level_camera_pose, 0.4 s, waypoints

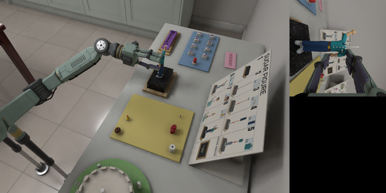R 39 603 645, 94 7 -35, 7 -100 -3, 48. Base. Camera 758, -1 79 61, 100 2 0
R510651411594507465507400497048 B500500500

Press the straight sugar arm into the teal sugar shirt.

R510652411594508465507400497038
